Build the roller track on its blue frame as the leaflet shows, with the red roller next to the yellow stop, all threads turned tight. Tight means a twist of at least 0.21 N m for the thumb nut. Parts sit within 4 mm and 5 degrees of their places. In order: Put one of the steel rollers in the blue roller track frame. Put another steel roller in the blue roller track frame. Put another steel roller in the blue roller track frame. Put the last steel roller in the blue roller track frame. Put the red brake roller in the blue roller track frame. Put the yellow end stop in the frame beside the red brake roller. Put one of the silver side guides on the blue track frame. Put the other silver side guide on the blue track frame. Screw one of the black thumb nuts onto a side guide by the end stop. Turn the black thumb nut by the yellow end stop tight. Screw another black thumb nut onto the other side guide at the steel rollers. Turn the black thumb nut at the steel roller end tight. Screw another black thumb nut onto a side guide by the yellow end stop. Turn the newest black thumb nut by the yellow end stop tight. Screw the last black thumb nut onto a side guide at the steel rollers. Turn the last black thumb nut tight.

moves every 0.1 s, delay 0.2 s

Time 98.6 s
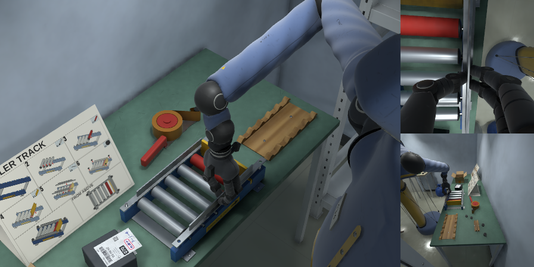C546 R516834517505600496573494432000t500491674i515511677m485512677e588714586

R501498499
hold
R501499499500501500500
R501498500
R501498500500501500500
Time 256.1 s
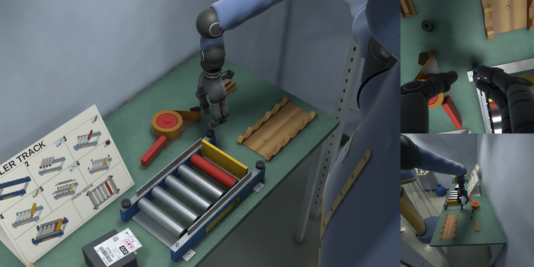C546 R510830599500600500554500416035t500471676i515528678m485528678e602696630

R506501550501490500500
R506507549501491500500
R505514545501491500500
R505524531501492500500
R503530517501493500500
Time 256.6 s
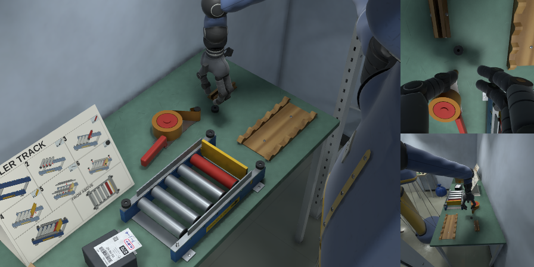C546 R512831626500600499568500427035t500471676i515528678m485528678e610696630

R502527505e485503500
R501518500501498501500
R500507498
hold
hold
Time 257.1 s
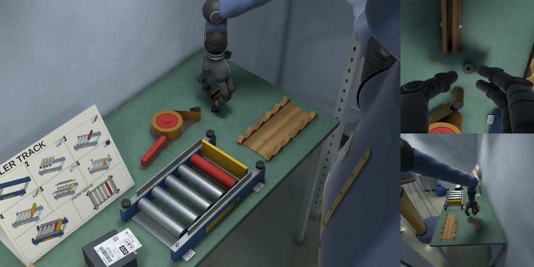C546 R514844636500600500575500434035t500471676i515528678m485528678e605698630

R501498499
R501499499
R501505499
R500512499
R500518499
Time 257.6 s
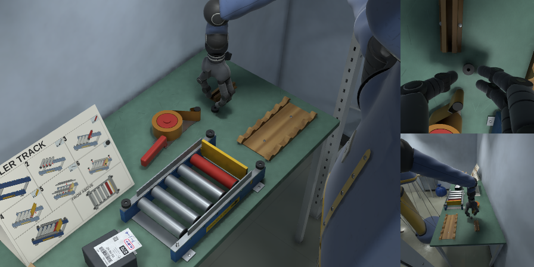C546 R514845636500600500575500434035t500471676i515528678m485528678e605698630

R501519498
R502516499
R501510499
R501505498
R501501498
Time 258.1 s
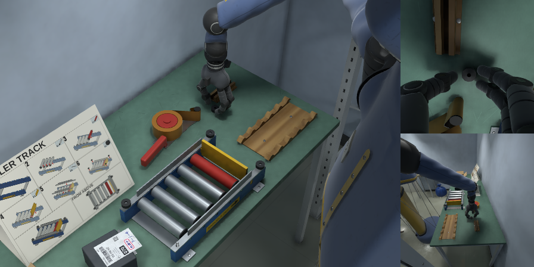C546 R514854636500600500575500434035t500471676i515528678m485528678e600701630

hold
hold
Rt500507500i500492500m500491500
Rt500511500i500488500m500487500
Rt500511500i500489500
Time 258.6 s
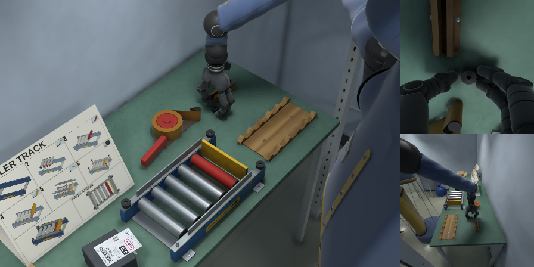C546 R514856636500600500575500434035t500471676i515528678m485528678e600701630

Rt500503499i500498499m500497499
Rt500507497i500495498m500495497
Rt500512494i500491496m500491495
Rt500513495i500490496m500490496
Rt500514495i500489496m500489496
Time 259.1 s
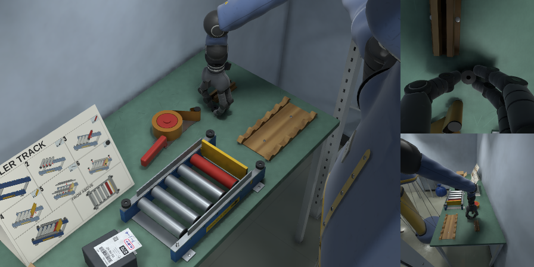C546 R514856636500600500575500434020t500478676i515521678m485520678e600701630

Ri500489496
hold
hold
R500491499
R500483499
R501471499
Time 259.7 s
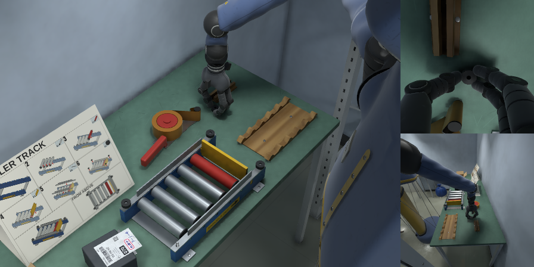C546 R514856636500600500575500434018t500479676i515520678m485519678e600701630

R500461497500498500500
R500454491500493499500
R497453483500488499500
R497463475500484499500
R495475468500481499500
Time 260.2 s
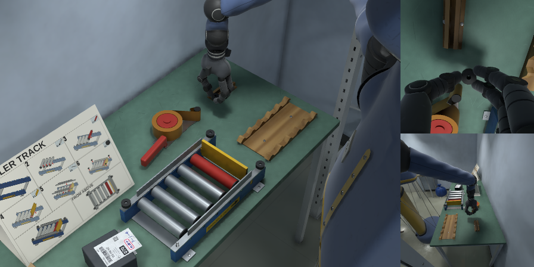C546 R514838634499600500580501440018t500479676i515520678m485519678e608698630

R494484465500480499500
R494490464499480499500e489496501
R495495463499481500500
R495496462500481500500
R496498462500481500500
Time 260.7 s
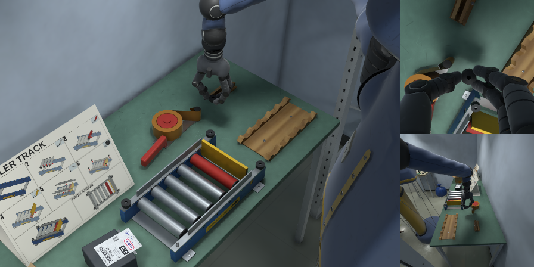C546 R511828617500600500596500470018t500479676i515520678m485519678e608695630

R495498462500480500500
R495498463499481500500
R495498463499481499500
R495498463500481499500e478499499
R495498462500480500500e477498498
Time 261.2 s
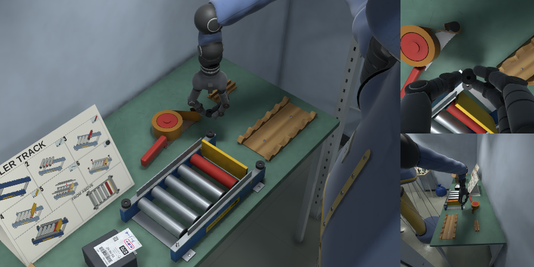C546 R507827598500600500600500505018t500479676i515520678m485519678e601695630

R495498463499481500500
R496499463499481500500
R495498463500481500500
R495499463500481500500
R495499462499481500500e473499495
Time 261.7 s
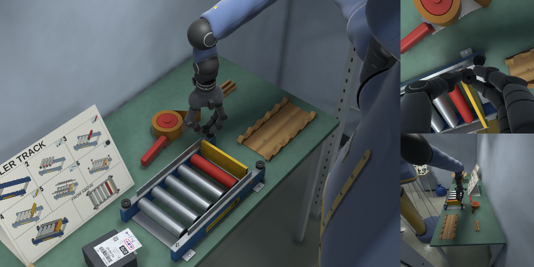C546 R504827578500600500591500540018t500479676i515520678m485519678e588695629

R495498463499481500500e474499495
R495497464500481500500
R495498463500481500500
R495498463500481500500
R495499463500480500500
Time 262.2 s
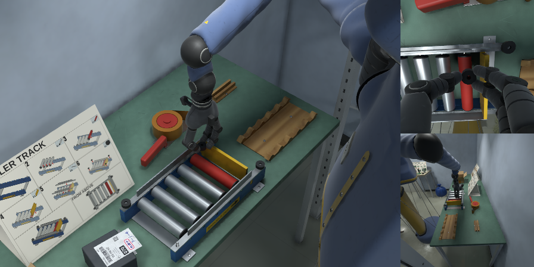C546 R501827559500600501572500570018t500479676i515520678m485519678e573696627

R495499463499481500500e469501488
R495499462499481500500e468499488
R495498462500481500500
R496499463500481500500
R495497464500481500500
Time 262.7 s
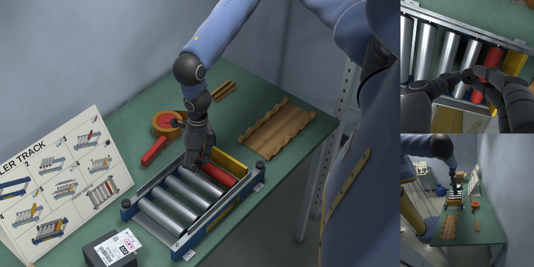C546 R498828540500600500542500591018t500479676i515520678m485519678e554696621

R495498463500480500500
R494498463500480500500
R495499462500481500500e466500481
R495499463500481500500
R495498463500481500500
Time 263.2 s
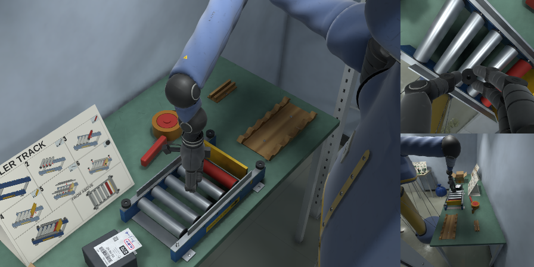C546 R494827521500600501508499600018t500479676i515520678m485519678e535698611

R495498463499481500500
R495499463499481500500
R495500461500481500500
R495501458500482500500i500488496m500490497e465502467
R494504456500485500500e465505464
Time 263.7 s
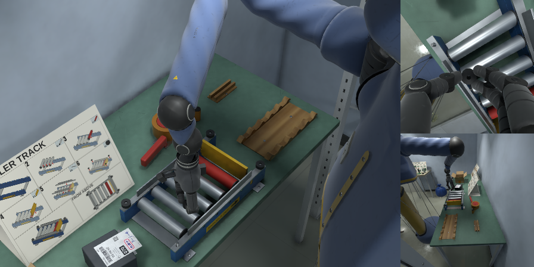C546 R491827501500600500473500596018t500479676i515520678m485519678e516699598

R493506458500488500500
R496510468500493500500
R498510481
R500507492
hold
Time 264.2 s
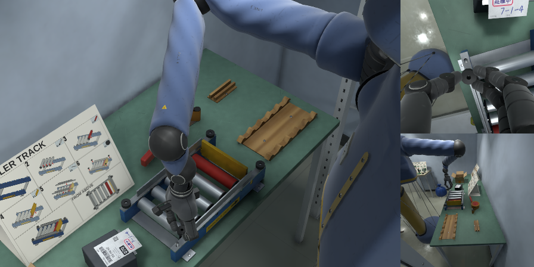C546 R488831482500600501452499588018t500479676i515520678m485519678e498702580

hold
hold
R495501495
R490504491
R492505493
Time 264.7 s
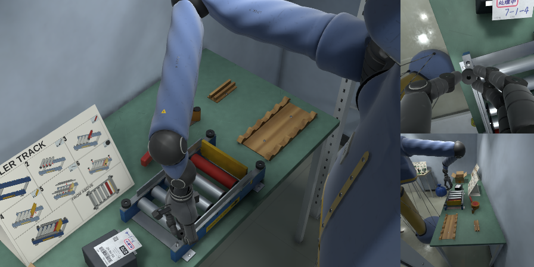C546 R488833481500600500453500588018t500479676i515520678m485519678e497704578

R497504497
R501502499
R502501499
R501501499
R500502499
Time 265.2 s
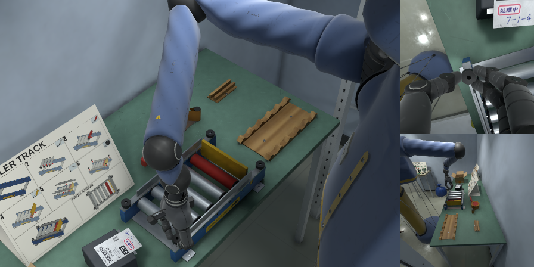C546 R485835479500600500453500588018t500479676i515520678m485519678e495706576

R500503499
R501504499
R501504499
R501504499
R501503498
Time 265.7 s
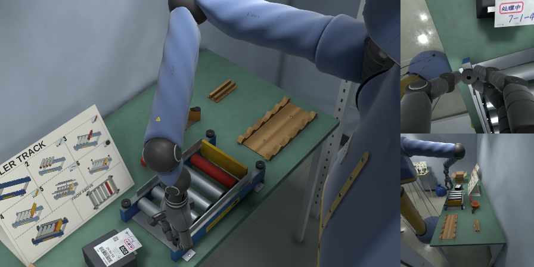C546 R485837479500600500453500588018t500479676i515520678m485519678e495707576

R501502498
hold
hold
R501499498500519501500
R500499498500539501500e504506504
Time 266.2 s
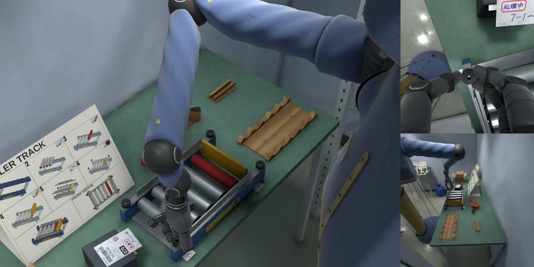C546 R485839479500600500453499588018t500479676i515520678m485520678e495709575

R500499498500548500500
R500499499500549500500
R500499499500549501500
R500499499500549501500e506509506
R500500499499549501500
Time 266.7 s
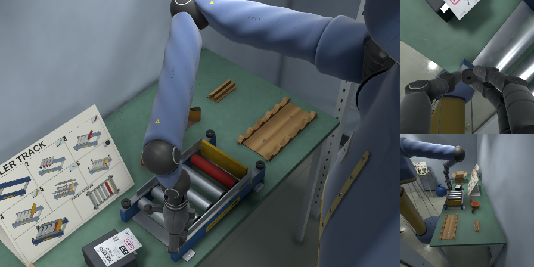C546 R484839479499600501523500597018t500479676i515520678m485519678e496712576

R500499499499549501500
R500499499500549501500e506509506
R500499499500548500500
R501499499500548500500
R501499500500549501500e507509506
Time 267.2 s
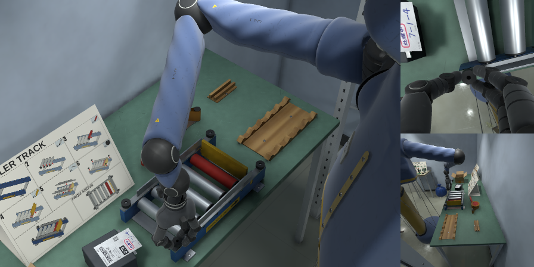C546 R483839479499600500590500543018t500479676i515520678m485519678e499717578

R501499500500549501500
R501499500500549501500e506507505
R502499500500548501500
R502499499500549501500
R502499499500548500500e505506504
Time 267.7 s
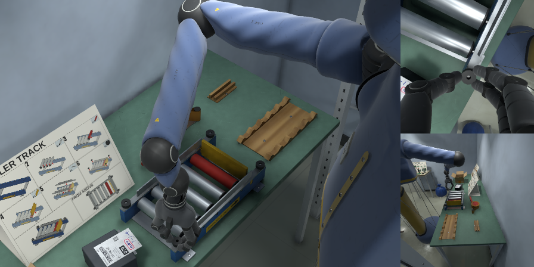C546 R483839480499600500590501456018t500479676i515520678m485519678e501721579

R502499499500548500500
R502499499500547501500e505505504
R502499499500547501500e499491503
R503499499500548501500e497489501
R503498498500548500500
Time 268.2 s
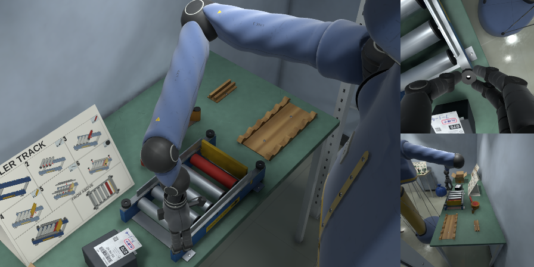C546 R484839480499600500523501403018t500479676i515519678m485519678e503725580

R502498498500548500500m500492498
R503499498500548500500e505507504
R503498498500548501500
R502498497500547501500e499495501
R502499497499547500500e497489500
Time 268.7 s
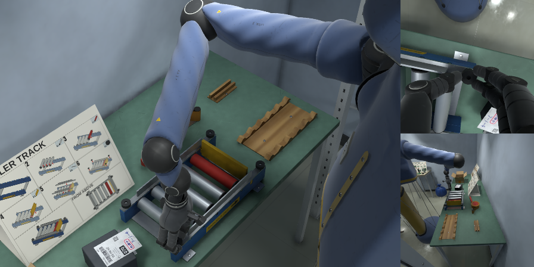C546 R484839480499600501439500421018t500479676i515520678m485520678e503724580

R502498497499548500500
R502498497500543500500t500509497i500493498m500494498e502502502
R501499498500527500500t500502499i500498499m500498499e500497500
R501498498500511500500t500499500i500501500m500501500
Rt500497500i500502500m500502500e500496501
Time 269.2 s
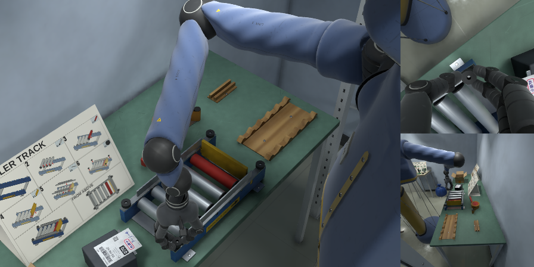C546 R485839480499600500400500490019t500479676i515520678m485520679e502723580

Rt500497500i500503500m500503500
Rt500497500m500503500
Rt500499500
R501499499500494500500
R501499499500476500500m500502500
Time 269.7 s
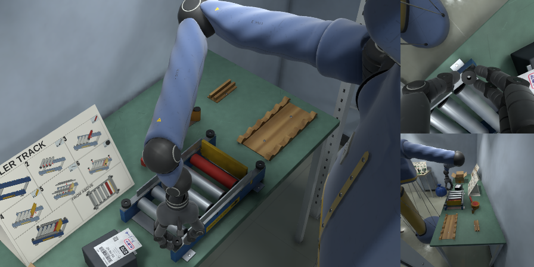C546 R485839479500600500400500495026t500475676i515524678m485524679e501721579

R500498500500459500500t500499500i500501500m500501499e499491501
R500497500501452500500
R500497500501452500500
R500497500500452499500e499491500
R499497500500451499500
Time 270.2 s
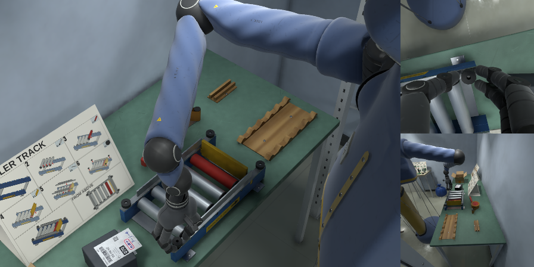C546 R485838480499600501420500440028t500474676i515525678m485525678e500718579

R499497500500451500500
R500498499500451500500e498489500
R500499499501452500500
R499499499501451499500
R499499498500452499500
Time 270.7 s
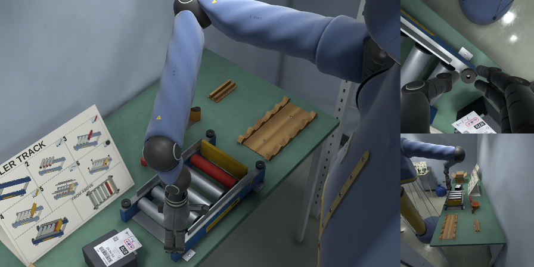C546 R484838480499600500497500400029t500474676i515525678m485525678e498713579

R500498498500451500500e498491499
R501499498500451500500
R500498498501451500500e496489498
R500499498501452500500
R500499498500452499500e497490497
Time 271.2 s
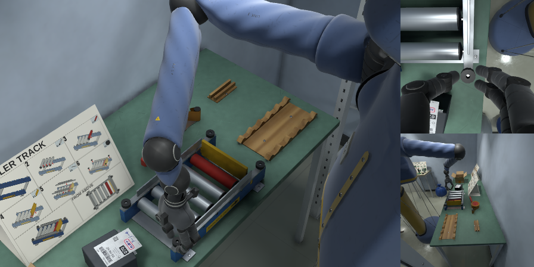C546 R484838480499600500577501436029t500474676i515525678m485525678e496708577

R501499498500452499500
R501498498500451500500
R502498498500451500500e497489497
R501499498500451500500
R501498498501452500500
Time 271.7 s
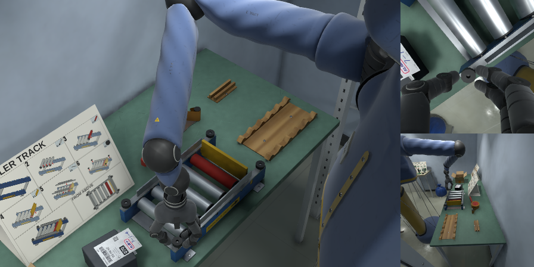C546 R484838479499600500598501520029t500474676i515525678m485525678e493703574

R502499498501451499500e496491496
R502499498500451499500
R501499498500451499500e497489498
R502499499500452500500
R502500499500452500500
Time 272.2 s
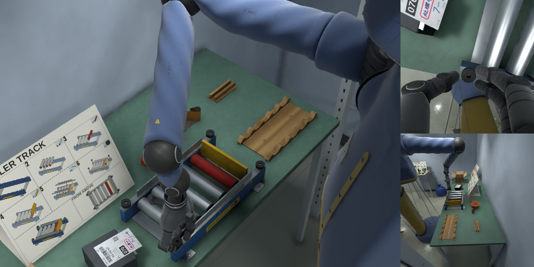C546 R484838479500600500545500589029t500474676i515525678m485525678e491697571

R502501500500451500500e496490496
R501500499500451500500
R501500499501451499500
R502500499501458499500t500504500i500495500m500494500
R501499500500475500500m500490500e499494499
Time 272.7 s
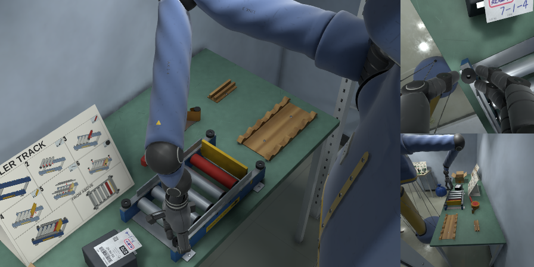C546 R485839479499600500459499591028t500474676i515525678m485525678e488691567

R501499500500490500500t500504500i500495500m500496500
Rt500501500i500500499m500501500
R502499498t500505499i500497499m500498499
Rt500510496i500493497m500493497
Rt500508497i500492498
Rt500507497
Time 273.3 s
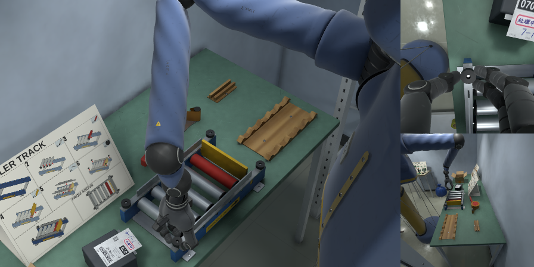C546 R485839479499600501432499573021t500478676i515522678m485521678e487689565

R501498499500502500500t500508498i500492498m500492498
R501498498500517500500t500508497m500493498
R500498498500536500500
R500499498500548501500i500491497m500492497
R500499498500550501500t500510496i500490497m500491497e505511510
R499498499500550501500t500512495i500489496m500490496
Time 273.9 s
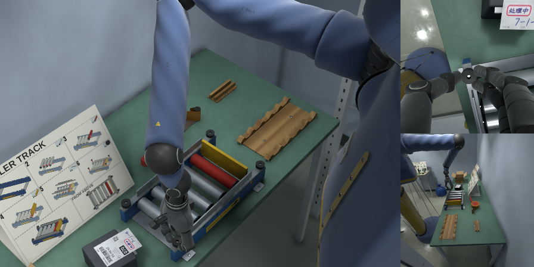C546 R485839479500600501453499588019t500479676i515521678m485520678e488691567

R499498499500551501500
R499498499500551501500m500490497e507512511
R500499499500551501500m500491497
R500499499500551501500e506511508
R500498500500550501500
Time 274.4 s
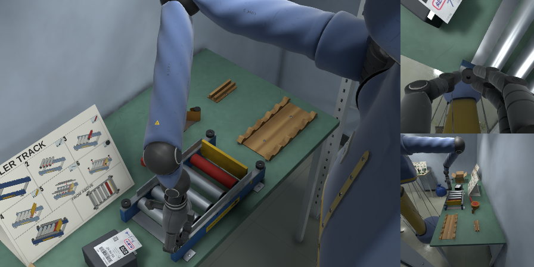C546 R484839479500600501542499591018t500479676i515520678m485519677e490697570

R500498500500550501500
R500498500500551501500t500511496i500491497e507511509
R500499500499551501500t500509497i500493498m500493498
R501498500499550501500t500510496i500492497e508509508
R501498500500549501500t500512495i500490496m500491497
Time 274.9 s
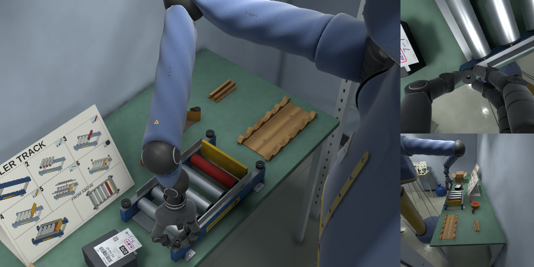C546 R484839479500600501598500520018t500479676i515520678m485519677e493703573

R501499500500548501500t500513495
R502498500500548500500
R502498500500548500500e506509506
R502498500500548501500
R502498500500548501500e506508505
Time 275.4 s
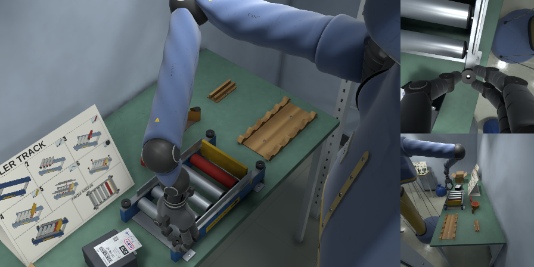C546 R484839480500600500576500435018t500478676i515520677m485519677e496709577

R503498499500549500500
R503498499500548500500
R503498499500549500500e505508504
R503498499500549500500
R503498498500548500500
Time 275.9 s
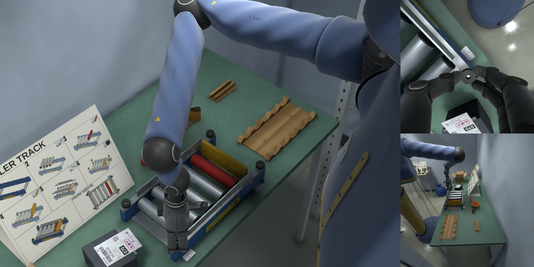C546 R484839480499600500497500400018t500479676i515520677m485519677e499714579

R503498498500548501500e505508503
R503498498500548501500
R503498497500548500500
R502498497500548500500e503508501
R502498497500538500500t500506498i500495499m500495499e501502500
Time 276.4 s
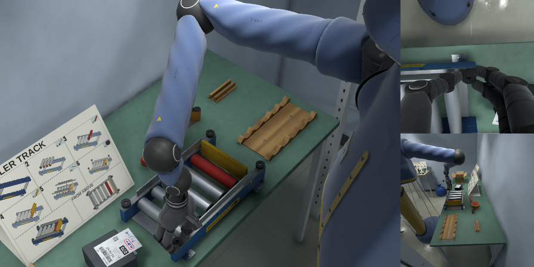C546 R484839480499600500420499440018t500479676i515520678m485519677e501718580

R502498497500521500500t500499500i500499500m500499500e498494499
R501498497500508500500t500498500i500501500m500501500
Rt500497500i500503500m500502500
Rm500502500
hold
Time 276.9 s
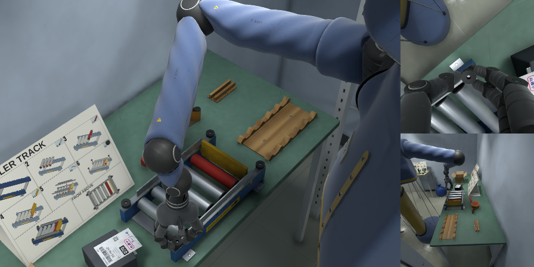C546 R485839480499600501400499490021t500477676i515521678m485521678e500719579

R501499499m500501499
Rm500500499
hold
R501499499
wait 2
R501498500500480500500e501495502
R501498500500460500500
R500497500500451500500e498489499
